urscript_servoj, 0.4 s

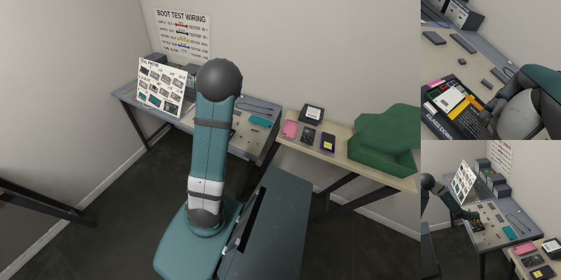R joints 71 22 132 -24 10, 247 -474 899, 18 -19 -97, 19 -96 22, 0, tips 21 44 81, 18 48 125, 6 43 74. Torso joints 592. Base. Head -59 50. Camera -21 107 1540, 33 -55 -77, -86 -51 0
servoj([1.2359, 0.3851, 2.3073, -0.4275, 0.1764])
rq_move(255)
set_thumb([0.021, 0.044, 0.081])
set_index([0.018, 0.048, 0.125])
set_middle([0.006, 0.043, 0.074])
set_torso([0.592])
set_base([0.000, 0.000, 0.0000])
set_head([-1.0350, 0.8736])

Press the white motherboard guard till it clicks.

servoj([1.1494, 0.4798, 2.2950, -0.6220, 0.1071])
set_middle([0.006, 0.043, 0.075])
set_base([0.000, 0.000, -0.0003])
set_head([-1.0335, 0.8746])
